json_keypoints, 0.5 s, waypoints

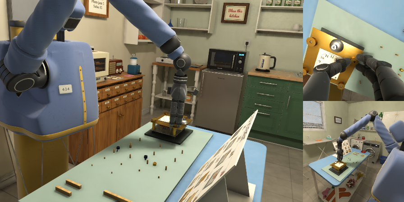R 669 145 104, -1 0 -100, 49 -87 0, 13, tips 0 -19 176, 15 16 178, -15 16 178. Base. Camera 1141 -782 472, -53 81 -26, 82 57 8
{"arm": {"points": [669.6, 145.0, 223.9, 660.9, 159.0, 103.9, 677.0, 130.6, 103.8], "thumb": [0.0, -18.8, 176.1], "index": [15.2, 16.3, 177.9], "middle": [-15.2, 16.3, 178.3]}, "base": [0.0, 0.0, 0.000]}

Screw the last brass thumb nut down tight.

{"arm": {"points": [670.9, 146.2, 223.7, 675.4, 153.7, 103.6, 665.2, 136.3, 103.8], "thumb": [0.0, -12.8, 174.0], "index": [15.2, 11.7, 176.3], "middle": [-15.2, 11.3, 176.4]}}
